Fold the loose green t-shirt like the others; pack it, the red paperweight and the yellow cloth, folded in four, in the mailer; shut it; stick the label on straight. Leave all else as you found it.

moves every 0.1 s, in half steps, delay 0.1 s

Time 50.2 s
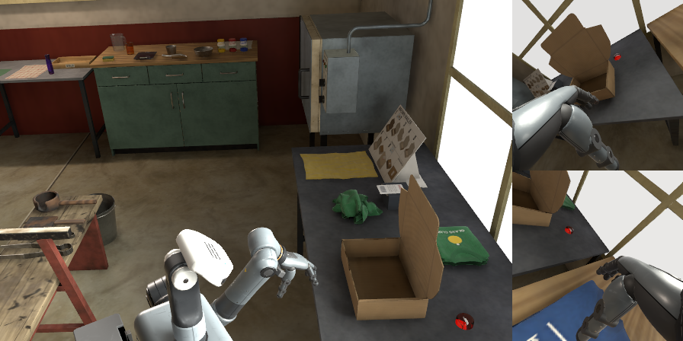C529 R596748426500600500588500547096t517487622i529606624m506607625r482607621e539752349 L517749521499600500412499452096t517513622i529394623m506393625r482393621e444772504

hold
B500500502
B500500509
B500500519
R499500502 B500500530
L497500503 B500500539
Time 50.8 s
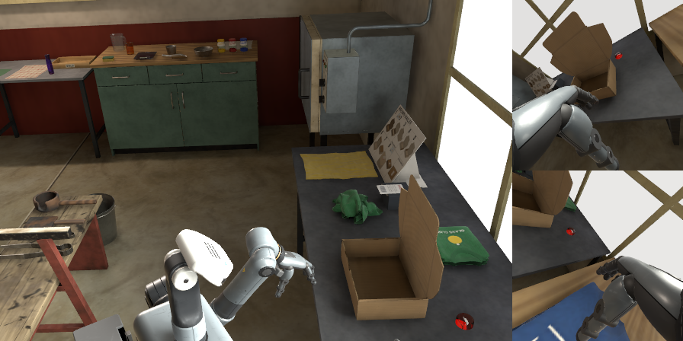C529 R595748430500600500587500549096t517487622i529606624m506607625r482607621e541752351 L514749522499600500413499450096t517513622i529394623m506393625r482393621e442772504

R498500504 B500500546
B500500553
B500500560
R499498502 B500500567
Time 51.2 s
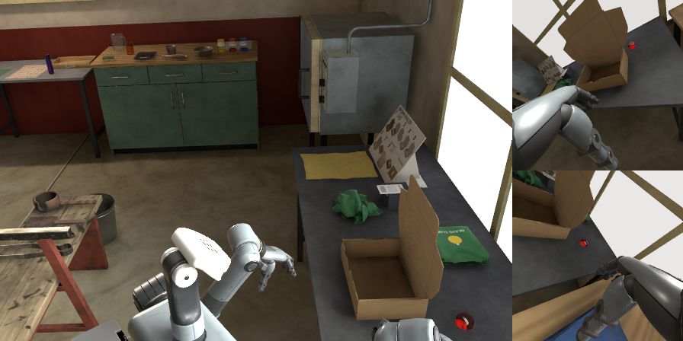C529 R591748453500600500578501562096t517487622i529606624m506607625r482607621e550752369 L497749532499600500422499438096t517513622i529394623m506393625r482393621e426772502

B500500572
L497500501 B500500576
B500500579
B500500582
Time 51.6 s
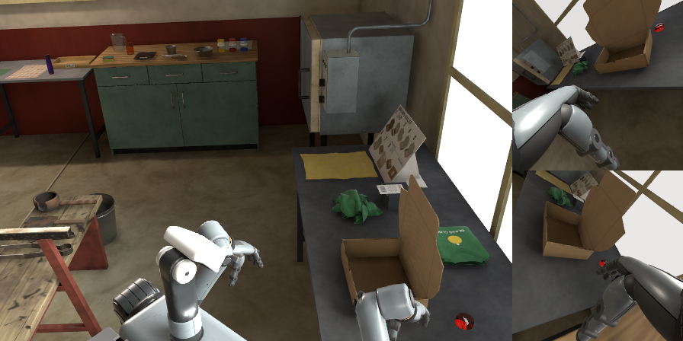C529 R581748480500600499565501576096t517487622i529606624m506607625r482607621e556752387 L474749540499600499435499424096t517513622i529394623m506393625r482393621e412772497

B500500583
B500500584
B500500583
B500500581
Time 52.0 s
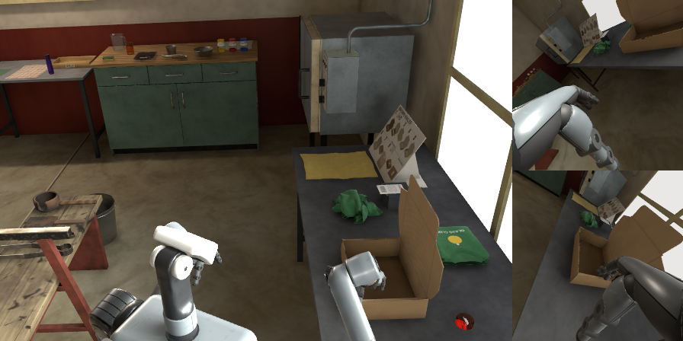C529 R558748515500600499542501591096t517487622i529606624m506607625r482607621e559752422 L438749543499600499458499409096t517513622i529394623m506393625r482393621e388772483

B500500577
B500500574
B500500569
L500500500 B500500562
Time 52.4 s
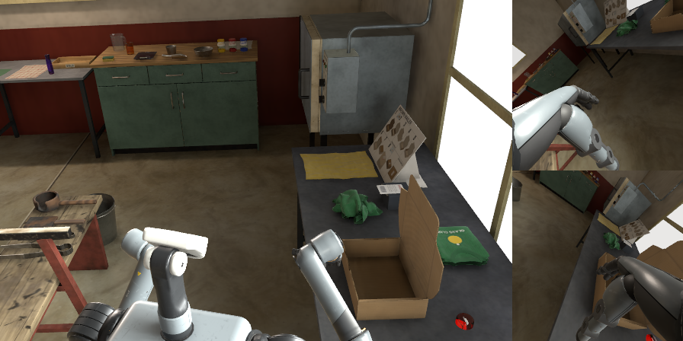C529 R535748535500600499523501597096t517487622i529606624m506607625r482607621e556752442 L412749539500600499477499403096t517513622i529394623m506393625r482393621e377772473

B500500554
B500500547
R503500499 B500500540
L502500501 B500500531
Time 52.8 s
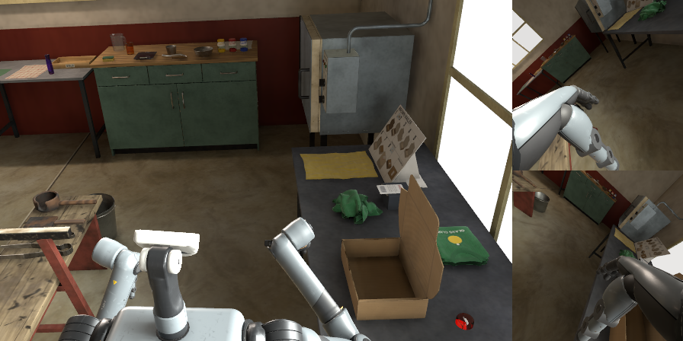C529 R513748549500600499506501600096t517487622i529606623m506607625r482607621e550752460 L392749532500600499494499400096t517513622i529394623m506393625r482393621e368772460

R503500499 B500500522
B500500512
R503500497 L504498500
B503500499
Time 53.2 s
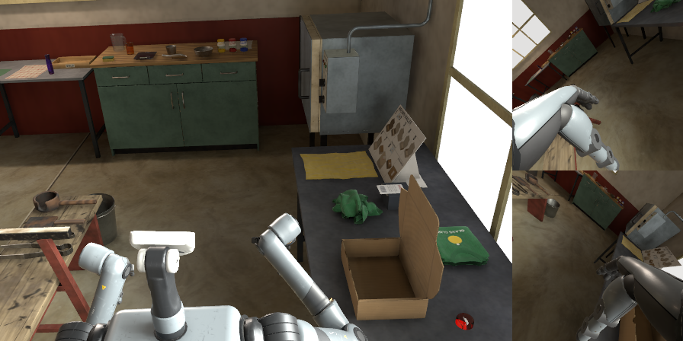C529 R504748554500600499499501600096t517487622i529606623m506607625r482607621e546752467 L383749528500600499501499400096t517513622i529394623m506393625r482393621e365772455

B508500499
B513500499
B517500500
B521500500
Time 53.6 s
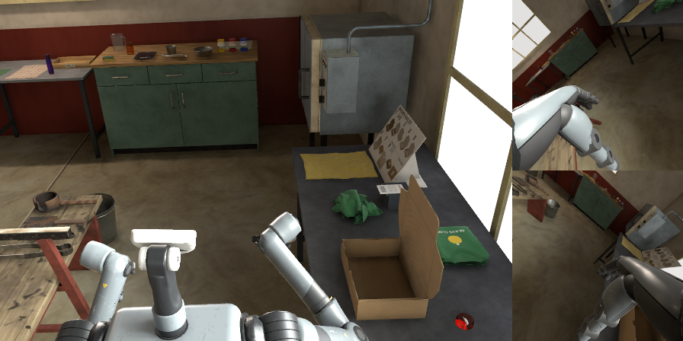C529 R504748556500600500499500600096t517487622i529606623m506607625r482607621e546752470 L384749530500600499501499400096t517513622i529394623m506393625r482393621e365772458

B525500500
B529500500
B534500500
B538500500
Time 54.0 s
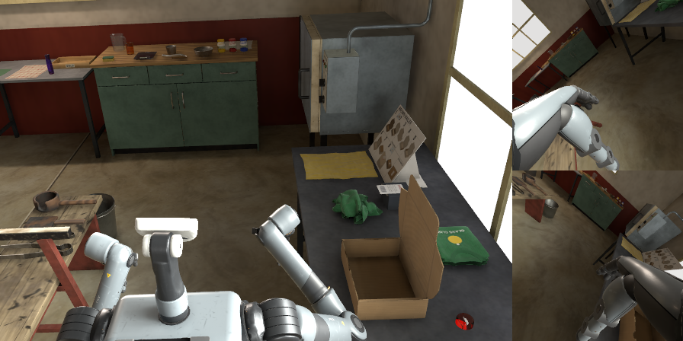C529 R504748566500600500499500600096t517487622i529606623m506607625r482607621e546752480 L384749541500600499501499400096t517513622i529394623m506393625r482393621e365772469

B542500500
B545500500
B549500500
B552500500
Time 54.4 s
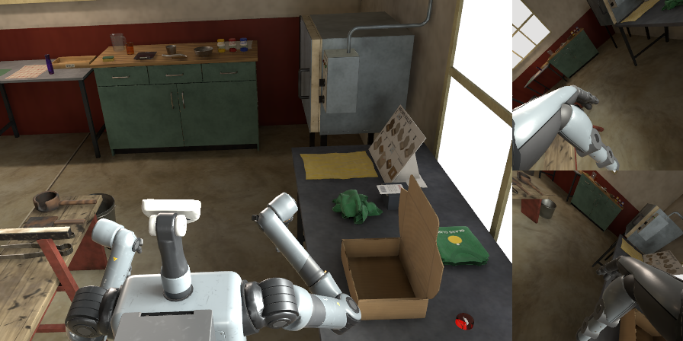C529 R504748584500600500499500600096t517487622i529606623m506607625r482607621e546752498 L384749559500600499501499400096t517513622i529394623m506393625r482393621e365772486

B555500500
B558500500
B562500500
B564500500
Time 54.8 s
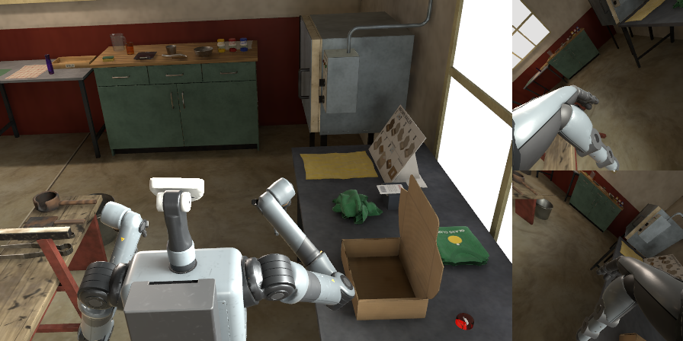C529 R504748611500600500499500600096t517487622i529606623m506607625r482607621e546752528 L384749585500600499501499400096t517513622i529394623m506393625r482393621e364772516

B567500499
B569500499
B571500500
B571500500
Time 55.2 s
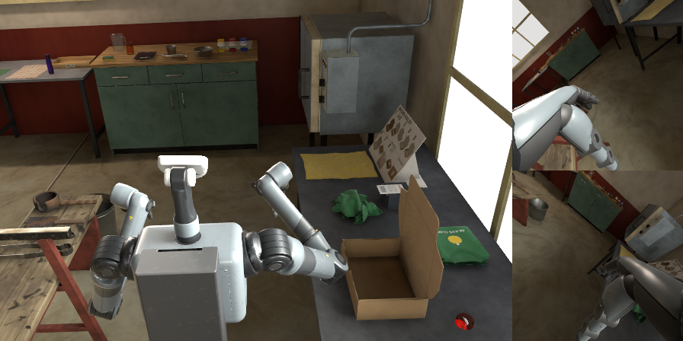C529 R504748636500600500499500600096t517487622i529606623m506607625r482607621e546752550 L384749611500600499501499400096t517513622i529394623m506393625r482393621e364772539

B573500500
B574500500
B575500500
B576500500
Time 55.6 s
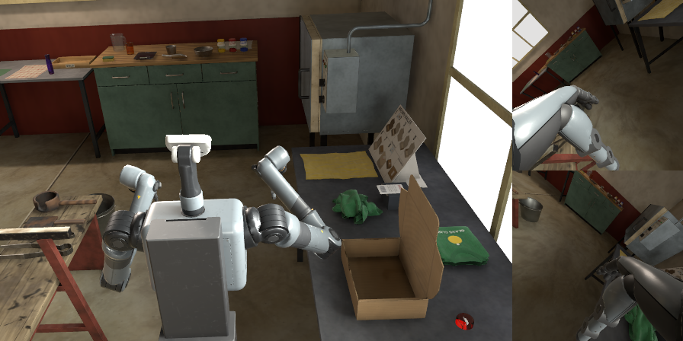C529 R504748667500600500499500600096t517487622i529606623m506607625r482607621e545752581 L383749642500600499501499400096t517513622i529394623m506393625r482393621e364772570

B577500500
R500500500 B577500500
B576500500
B575500500
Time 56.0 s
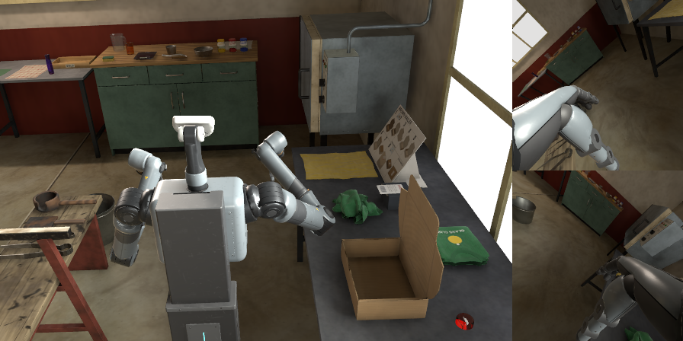C529 R503748701500600499500501600096t517487622i529606624m506607625r482607621e545752615 L383749675500600499501499400096t517513622i529394623m506393625r482393621e364772603

B576500500
B574500499
B573500499
B571500500
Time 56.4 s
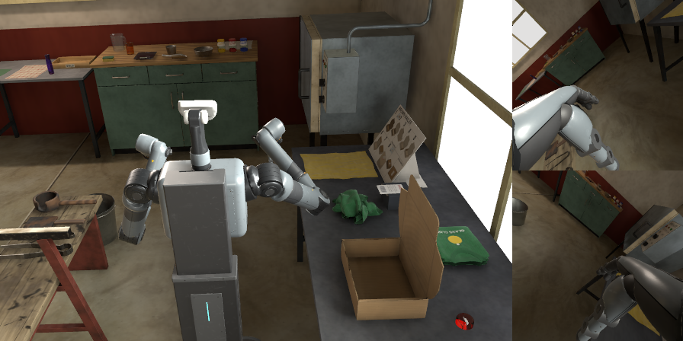C529 R503748733500600499500501600096t517487622i529606623m506607625r482607621e545752647 L383749708500600499501499400096t517513622i529394623m506393625r482393621e364772635

B569500500
B568500500
B566500500
B563500500
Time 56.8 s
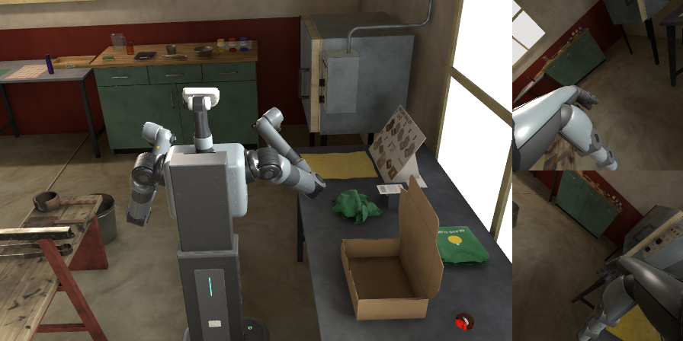C529 R503748767500600500500500600096t517487622i529606623m506607625r482607621e545752684 L383749742500600499501499400096t517513622i529394623m506393625r482393621e363772673

B560500500
B557500500
B554500500
B551500500
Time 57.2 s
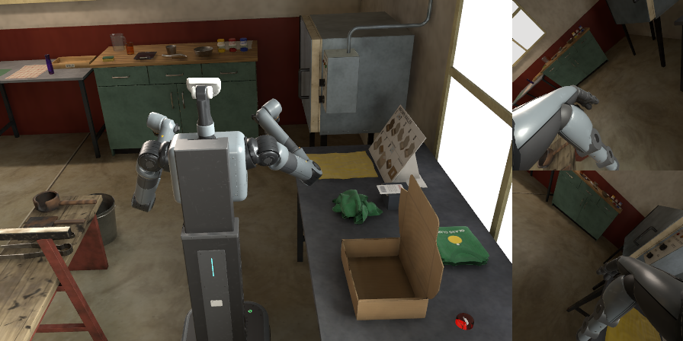C529 R503748790500600499500501600096t517487622i529606623m506607625r482607621e545752703 L383749764500600499501499400096t517513622i529394623m506393625r482393621e363772692

B547500500
B544500500
B540500500
B536500500
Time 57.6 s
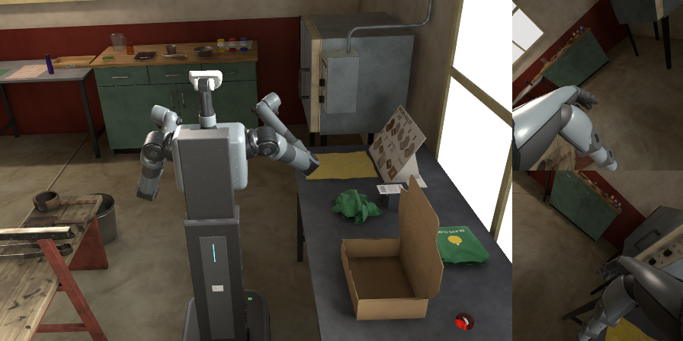C529 R503748811500600499500501600096t517487622i529606624m506607625r482607621e545752724 L382749785500600499501499400096t517513622i529394623m506393625r482393621e363772713

B532500500
B528500500
B524500500
B519500500
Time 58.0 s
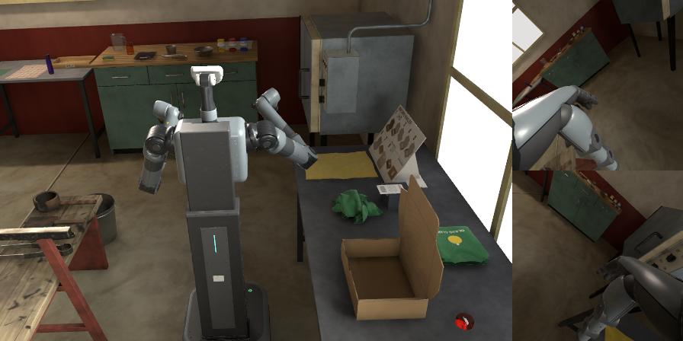C529 R503748825500600499500501600096t517487622i529606623m506607625r482607621e544752738 L382749799500600499501499400096t517513622i529394623m506393625r482393621e363772727

B515500500
B511500500
B506500500
B502500499
